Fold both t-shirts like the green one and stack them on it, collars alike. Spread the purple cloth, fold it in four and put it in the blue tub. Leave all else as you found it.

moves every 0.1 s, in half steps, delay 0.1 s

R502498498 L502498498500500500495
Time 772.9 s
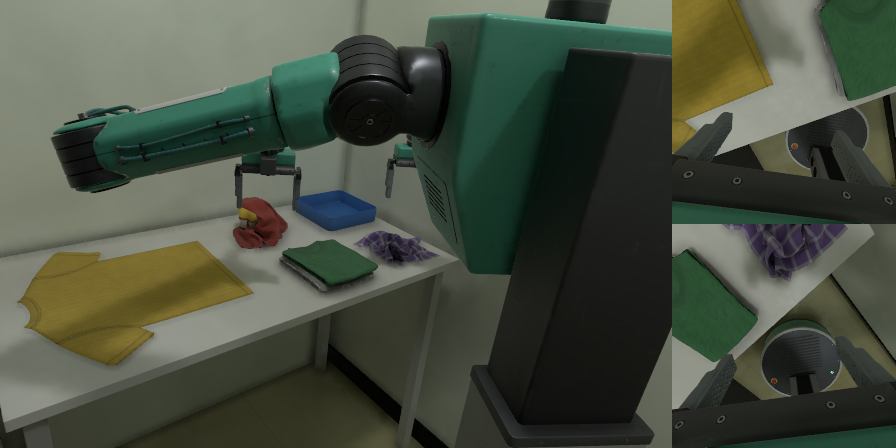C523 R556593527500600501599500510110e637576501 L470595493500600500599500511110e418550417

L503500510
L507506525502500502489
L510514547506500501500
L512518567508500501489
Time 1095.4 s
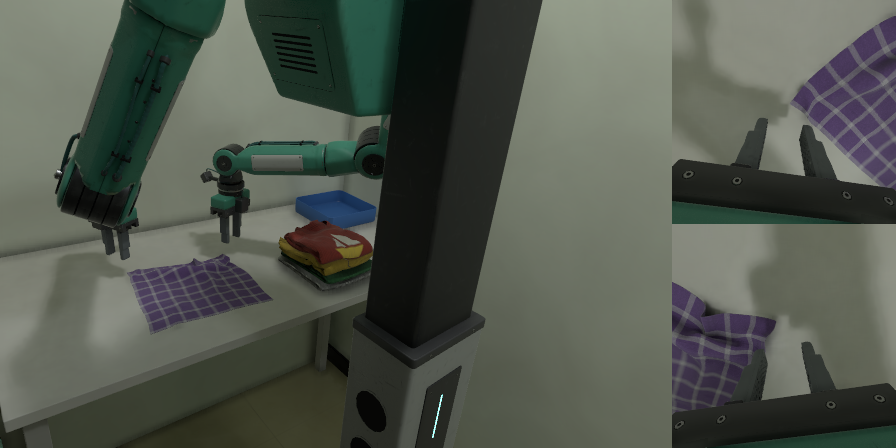C523 R440636538500600500535500594039e530564518 L380637501502600504590500456036e417563416

R491486507500468500500 L506486501502516500500
R490486503498468500500 L506486501502516500500
R488488503498470500500 L506488499502514498500
R490490503500472500500 L506490499500512498500
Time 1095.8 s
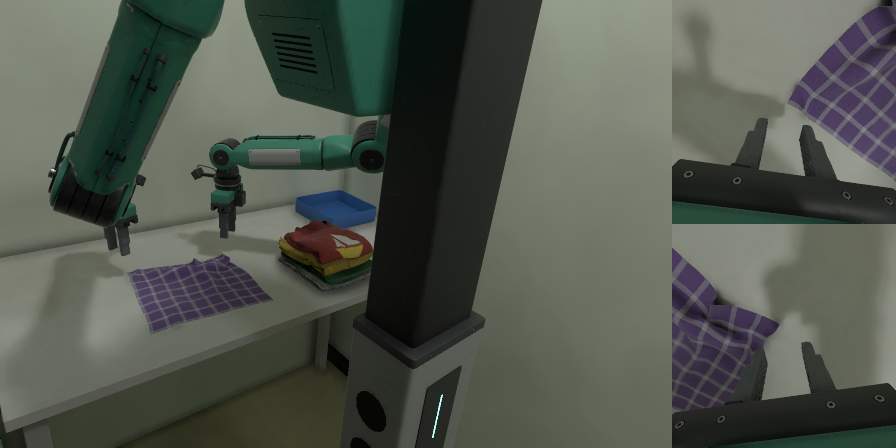C523 R438633539500600499515501599039e529563521 L381635501503600505585500447036e416562415

R488492501500472502500 L506492499500512500500
R492494499500478502500 L506494499502510500500
R496496499500484500500 L506496499502506500500
L504496500
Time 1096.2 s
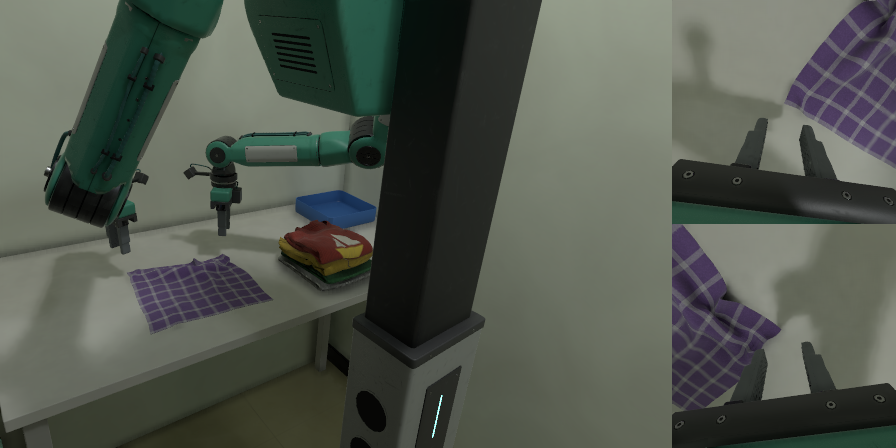C523 R435632540500600500497500600039e526561523 L382633501504600505580500441036e415562414

hold
R502498500
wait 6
R501502496500496500497 L506502499498502500500
R501508492500490500500 L508508499498504500495
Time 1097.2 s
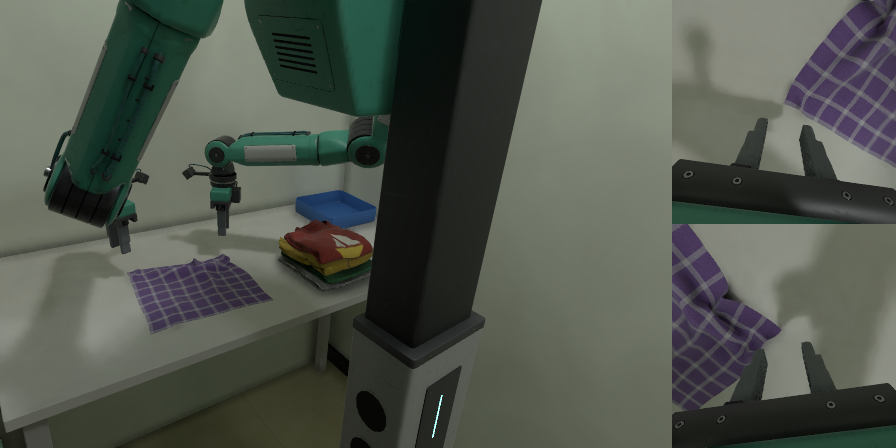C523 R435632540500600500494500600039e526560524 L382633502504600505580500440036e415562414

R501514490500484502493 L510514501500506500500
R501518488500482502490 L512518501500508502494
R500522486500480500500 L516522500498510502500
R500522484500478500495 L518524498498510502495
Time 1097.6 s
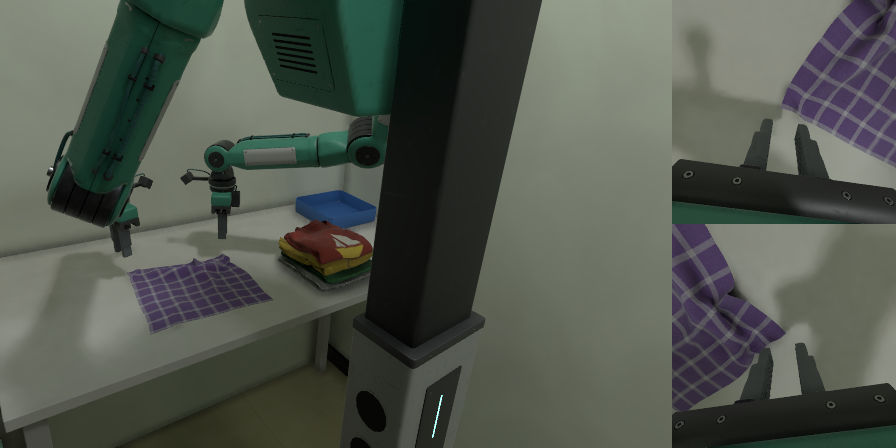C523 R435635538500600500484500599026e525561523 L384636502504600504577500437026e416562415

R500522484500476502500 L516524498498510502500
R500524484500476500496 L514522498498510500496
R500522484500478500500 L514522500500510500500
R498520486500480502497 L514520500500508502497
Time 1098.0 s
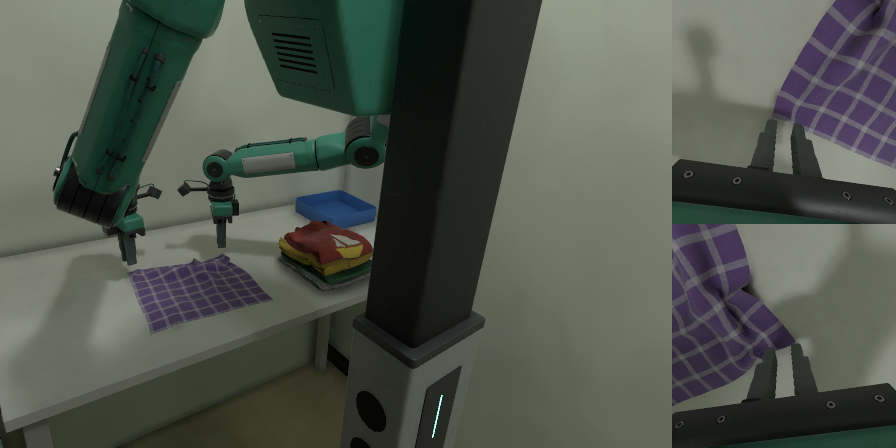C523 R434641535500600500467500595017e524560522 L387642502503600503572499431017e417563416

R501516488500484502500 L512516499498506502500
R501510492500490500500 L510510499500506500500
R501504496500494500500
hold
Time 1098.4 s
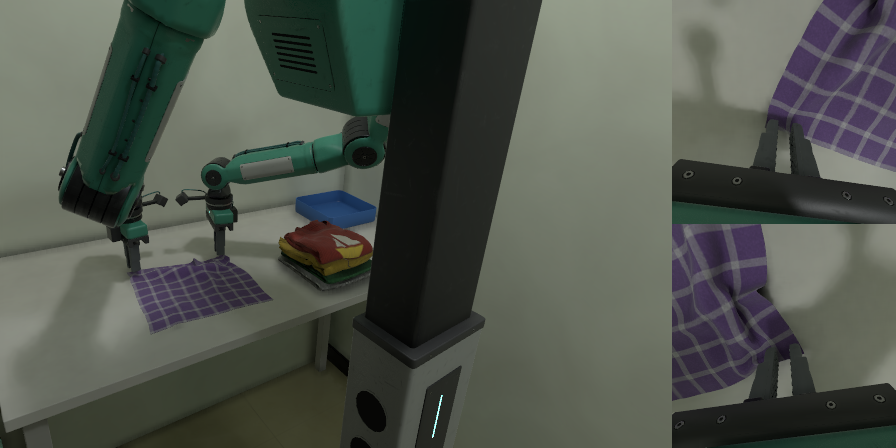C523 R434645532500600500456500590014e522560521 L389646502503600502568500427014e418563417

L502498500
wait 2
R504500500
L502500500
R502500500
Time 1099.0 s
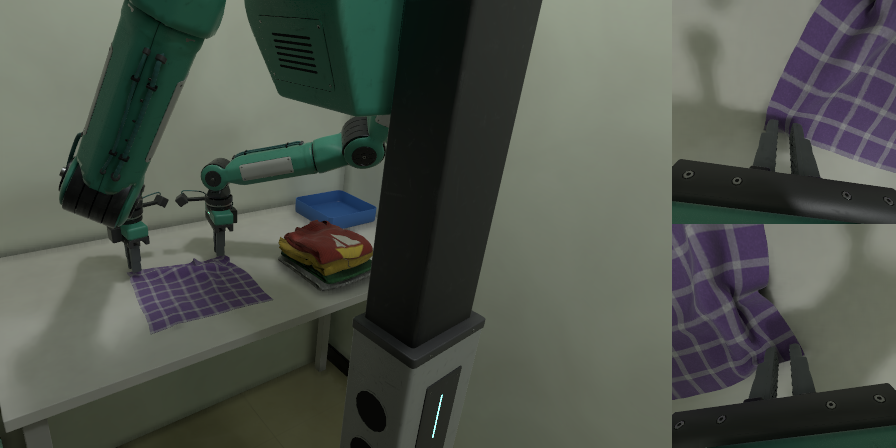C523 R434645532500600500455500589014e522560521 L389646502503600502568500427014e419563417

R502500500 L502500498
R502502500 L502500498
L502502500
R502500498 L502502500
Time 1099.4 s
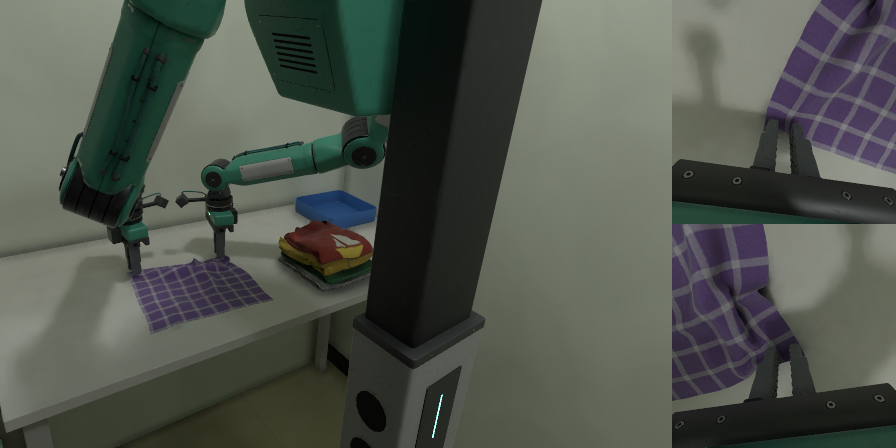C523 R434646532500600500455500589014e522560521 L389647502503600502568500427014e419563417

R502500498
R502502500 L502500500
hold
R502500498 L502500500
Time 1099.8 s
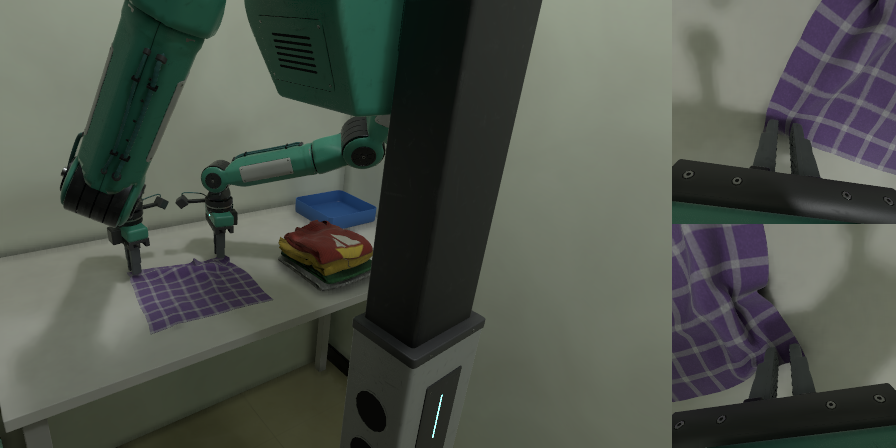C523 R434646532500600500455500589014e522560520 L389648502503600502568500427014e419563418

R502500500
R502502504 L498500498
R501500510 L494502499
R503500512 L492502499
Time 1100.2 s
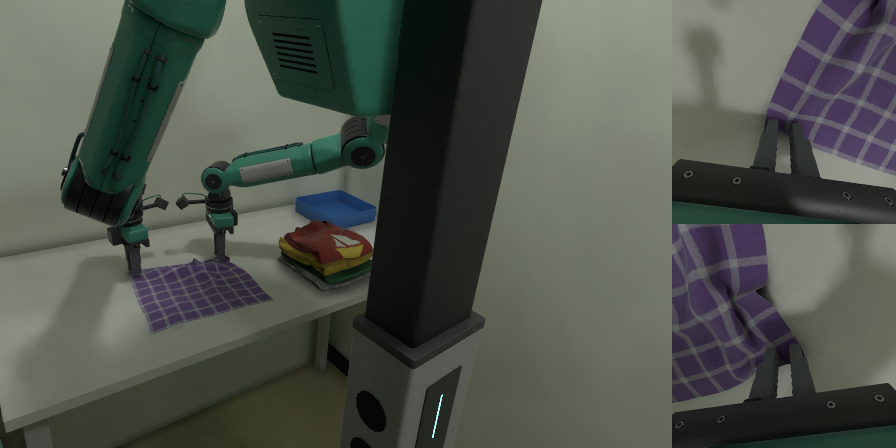C523 R434647533500600500455500589014e522560520 L389648502503600502568500427014e419563418

R503502512 L494500499
R503502512 L494500499
R501500510 L494502499
R503500512 L494502499
